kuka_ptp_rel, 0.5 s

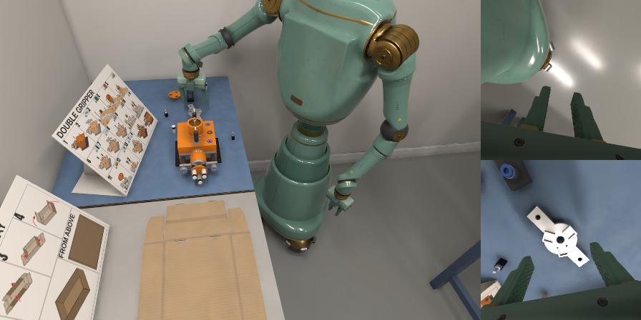R joints 18 48 -18 109 95 -125 24, 397 -359 879, 1 1 -100, -73 69 0, 77. L joints -13 19 -34 52 18 -31 37, 73 282 483, 0 0 -100, 2 100 0, 30. Torso joints 374. Base. Camera 963 603 1638, -47 -52 -71, -77 64 3

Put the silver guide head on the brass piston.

R: PTP_REL {A1 -0.73, A2 -0.34, A3 0.42, A4 -0.69, A5 -1.27, A6 1.04, A7 -1.48}
